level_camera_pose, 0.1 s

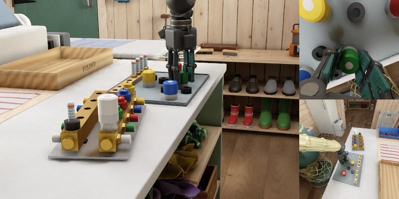R 90 304 1273, 1 100 -1, 88 0 48, 37. Camera 350, -1 28 96, 100 2 0
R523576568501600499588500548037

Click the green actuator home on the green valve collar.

R522574568501600499588500548027
